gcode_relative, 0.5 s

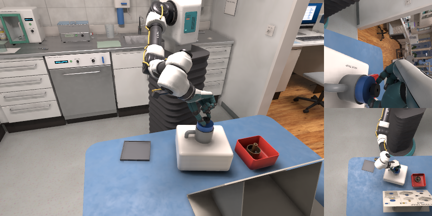R 575 -330 192, 50 23 -84, -41 91 0, 21, tips 15 22 124, 15 73 125, 6 44 74, -10 40 66, -21 39 59. Base. Camera 969 -798 623, -69 47 -55, 55 83 2

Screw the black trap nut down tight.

G91 G1 X-1.0 Y-0.6 Z0.8 A0.1 B-0.2 C0.6 S16.5
M100 (thumb) -0.1 4.1 0.0
M100 (index) 0.1 -6.7 0.0
